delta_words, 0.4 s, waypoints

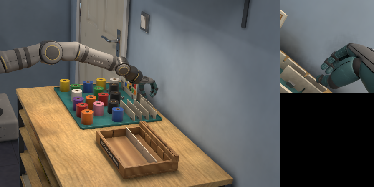R 86 727 1931, 19 96 20, 89 -25 39, 13, tips 13 26 105, 17 52 106, 3 52 105. Base. Camera 803, 2 35 94, 100 -7 0

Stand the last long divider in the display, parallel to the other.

R left 1 away 3 tipaway 0 close 1t500500500i500501500m500500500 B502562500
